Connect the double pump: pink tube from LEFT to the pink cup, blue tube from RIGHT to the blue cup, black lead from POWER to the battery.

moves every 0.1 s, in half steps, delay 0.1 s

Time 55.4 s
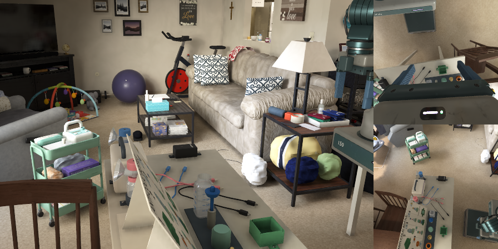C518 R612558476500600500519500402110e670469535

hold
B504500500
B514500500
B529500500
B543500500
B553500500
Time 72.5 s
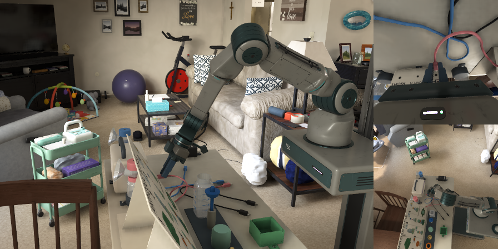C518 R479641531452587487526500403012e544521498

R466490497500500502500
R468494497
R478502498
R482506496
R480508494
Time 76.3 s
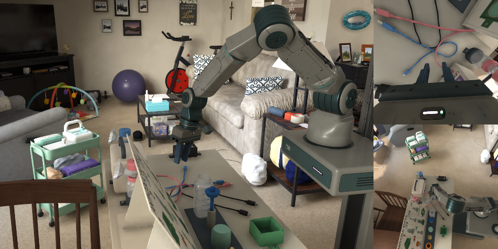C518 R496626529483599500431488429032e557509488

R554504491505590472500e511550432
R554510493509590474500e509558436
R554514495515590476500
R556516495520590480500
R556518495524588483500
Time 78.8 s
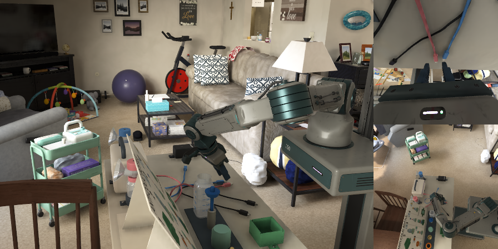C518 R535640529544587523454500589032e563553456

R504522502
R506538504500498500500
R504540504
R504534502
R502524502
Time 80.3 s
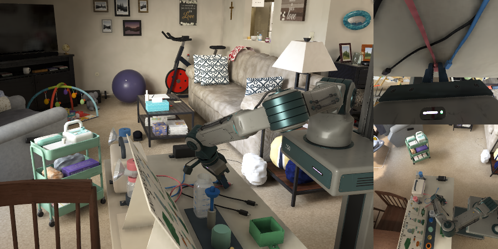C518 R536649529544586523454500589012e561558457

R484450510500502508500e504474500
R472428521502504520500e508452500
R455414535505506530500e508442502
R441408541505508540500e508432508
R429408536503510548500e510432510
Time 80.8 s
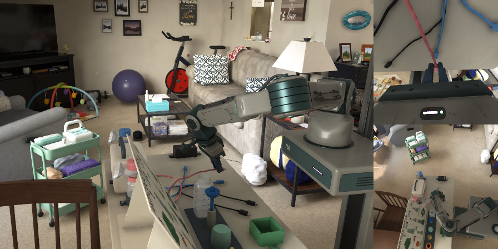C518 R528633535530592524457491590012e563549457

R421408522501514554500e520436504
R416410502501514558500e532442495
R412414482499514560500e542448489
R411418466495514562500e548454485
R409424454491514562500e550462483
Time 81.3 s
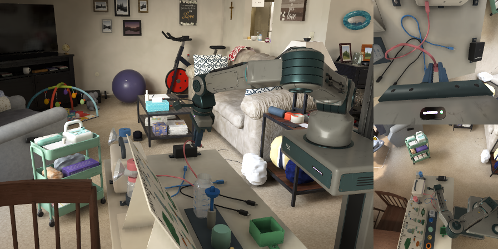C518 R507610536485596522478475594012e569533458

R409430444487514564500e548472481
R409436436485512562500e544484479
R407444432483512560500e538496479
R406456424481510558500e526518479
R404470422481506556500e515542474
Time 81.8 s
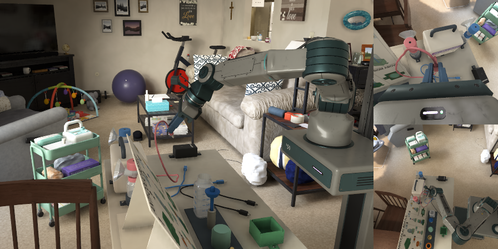C518 R483593520438577516502482598012e580527453

R408490424483504548500e503564472
R415510432483502540500e491582476
R431530448485500530500e484586482
R449538467492500522500e484580488
R468536483e486560494
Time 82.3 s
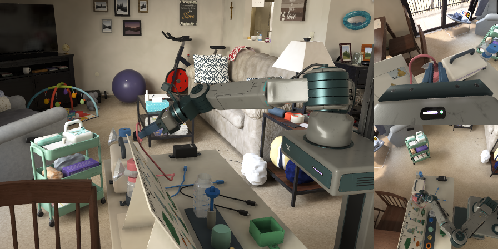C518 R462593504415553509509499600012e581542447

R484528492498500504500
R494516498
hold
hold
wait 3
R500500500
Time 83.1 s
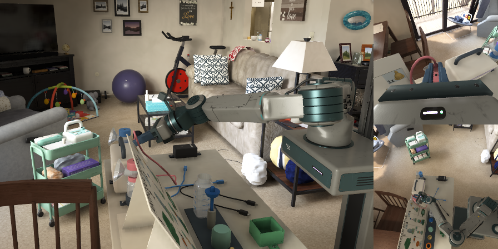C518 R459598502414550508509500600012e579551447

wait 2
R498518498500500490500
R496534496498500482500
R494532498498500486500
R496522498
R496520498
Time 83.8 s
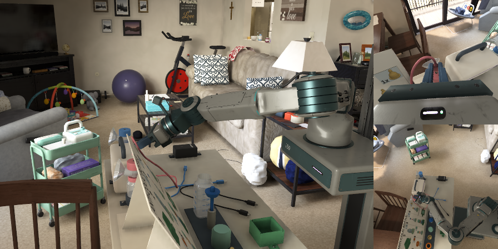C518 R458604502418557508509500600012e576547449

R494520500
R494520502
R496522500e494524500
R498528500e498534496
R498538498e498536496
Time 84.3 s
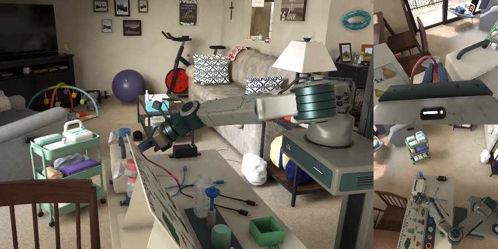C518 R457607502418556508509500600012e575550449

R498538498e496520500
hold
hold
hold
R500512500
R500500500
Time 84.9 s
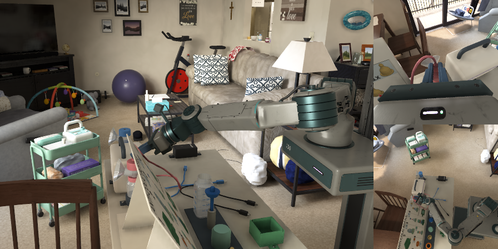C518 R458608502416554508510500600012e575554448

R500496502
hold
hold
R502496502500500500520
hold
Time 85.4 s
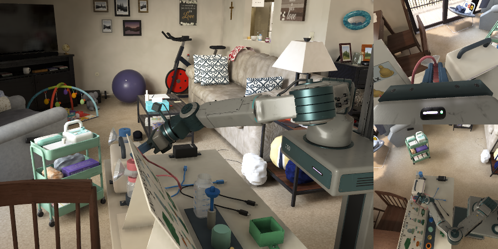C518 R457608502418557507509500600014e575551449

hold
hold
R510494498
R530480497
R558464495506498496500e546468481
R582452494516494490500e567452477
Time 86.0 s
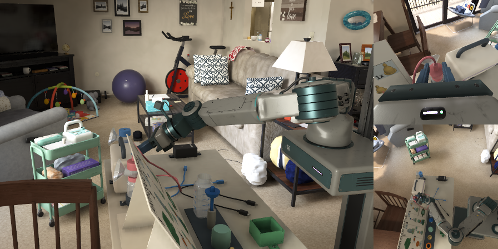C518 R460606502418557507509500600032e577549448

R598448496526488483500e578432482
R608452500535482473500e582424490
R612458510541478467500
R613466524545474463500
R607480544547470461500e554452505
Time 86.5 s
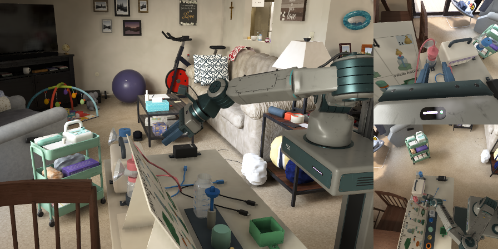C518 R485594501428568513494476597032e597533444

R595496566545468457500e522472506
R574516584543466455500e482484512
R552536595539464453500e444492519
R530554599537460451500e413508524
R510566594533460449500e395520530
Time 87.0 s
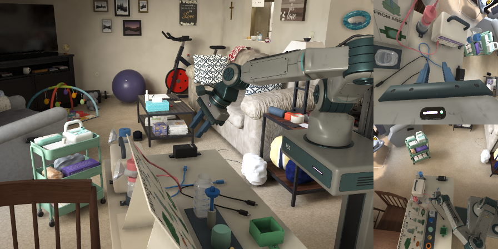C518 R507595518451584525454451574032e599525446

R494574586529460449500e387534536
R484582580523460450500e387546540
R478586576519460452500e391556546
R474588571517460452500e397562550
R473588567513464456500e405568554
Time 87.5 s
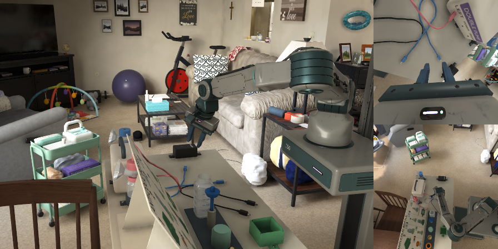C518 R506614541480592534413468538032e571534456

R473586565509468462500e417568554
R477576560505474468500e431564553
R483562550503480476500e447550547
R489546538502488486500
R497532528500494494500
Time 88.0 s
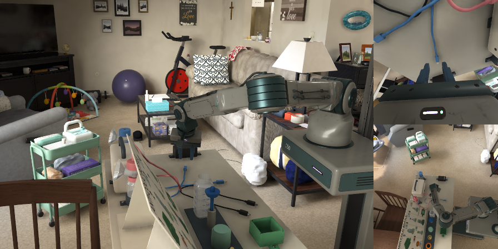C518 R500635557502592539401497511032e550551470

R500518516
hold
hold
hold
hold
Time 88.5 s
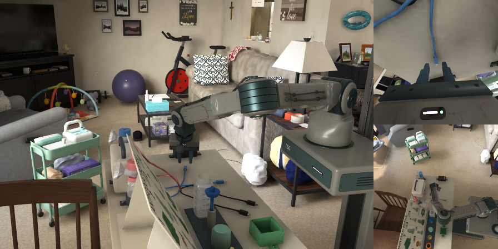C518 R499640561503592539400500508032e547554473

R500518510
R500536516500498500500
R502544516
R500536506
R500526502
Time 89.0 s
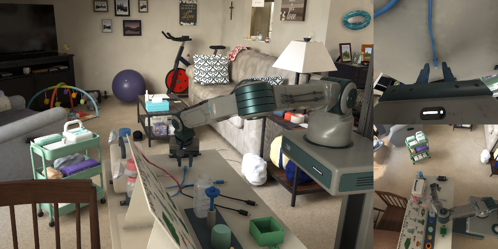C518 R499646563503592539400500507032e545556475

R500518500
hold
hold
R500502500
hold
R500502500500500500468
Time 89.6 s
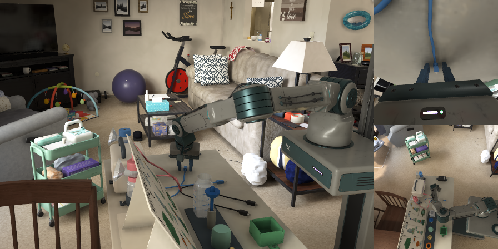C518 R499650563503592539400500507032e544558476

hold
hold
hold
R498498500
R494478498e504496494
R488452498500498500500
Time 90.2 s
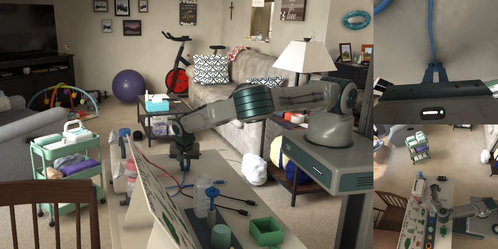C518 R499649563503592539400500507012e544558476

R470438503498490498500
R450440513494476496500
R448460517488450494500
R460480511482424494500e481430556
R468490505482412494500e485428560
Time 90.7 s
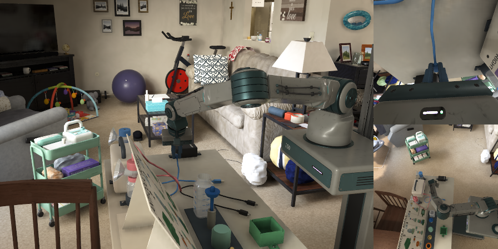C518 R490637565497594533402503481012e542549481

R470494501486408496500e487430566
R470496499488408500500e491434566
R474500495492408504500e490444570
R474502493496406508500e492450570
R474506491498406512500e492462570
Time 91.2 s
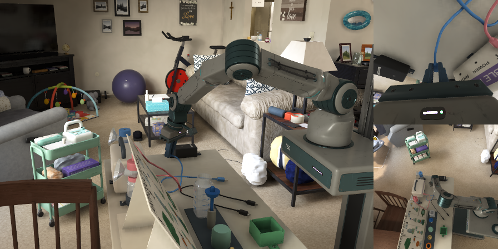C518 R482636565479597512448499415012e539532498

R474508493500412516500e491476566
R474512493504418518500
R476512493506430516500
R478512494506444514500
R478512494502468510500
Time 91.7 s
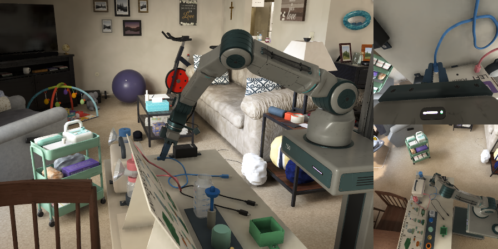C518 R475639563464593493517499401012e537526513

R478512494500488504500
R486506496
hold
hold
hold
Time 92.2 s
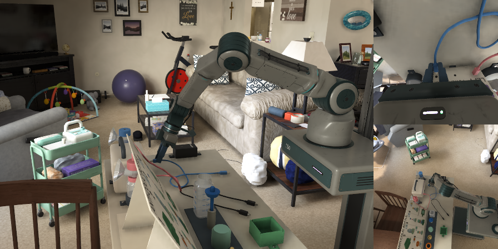C518 R472641562462592489526500404012e535528516

hold
hold
hold
R480500498502500498500
R464500495
R466502493
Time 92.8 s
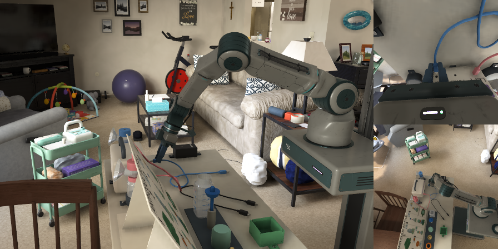C518 R471641562463592490526500403012e535529516

R478502496e494518496
R482506498
R480512496
R480508496
R478504494500500500500
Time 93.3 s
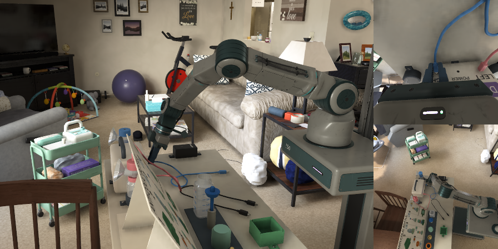C518 R464642560463593490526500404012e534534516

R472502493
R466500491
R464498491
R468498491
hold
